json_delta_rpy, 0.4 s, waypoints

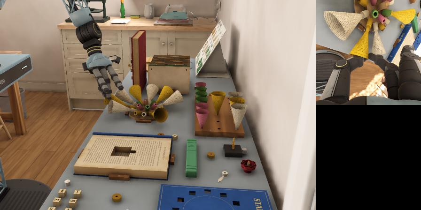R 567 19 906, 32 -45 -83, 38 -75 55, 0, tips 0 -13 175, 30 102 174, 0 8 178, -30 109 170. Base. Camera 831 -1224 1379, -4 92 -38, 100 4 0

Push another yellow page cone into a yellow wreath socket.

{"arm": {"position": {"x": 10.7, "y": -0.5, "z": -4.0}, "thumb": {"thumb_x": 0.0, "thumb_y": 5.9, "thumb_z": -2.3}, "index": {"index_x": 0.0, "index_y": 6.6, "index_z": -4.7}, "middle": {"middle_x": 0.0, "middle_y": -10.5, "middle_z": -4.7}, "ring": {"ring_x": 0.0, "ring_y": 0.8, "ring_z": -0.5}}}
